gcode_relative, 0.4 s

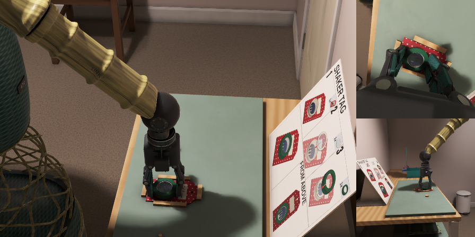R 684 -335 41, 0 1 -100, 99 15 0, 56. Camera 896 -1305 1092, -13 75 -65, 99 15 -3

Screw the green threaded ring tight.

G91 G1 X0.1 Y0.9 Z-0.4 A0.1 B0.0 C-7.3 S46.9
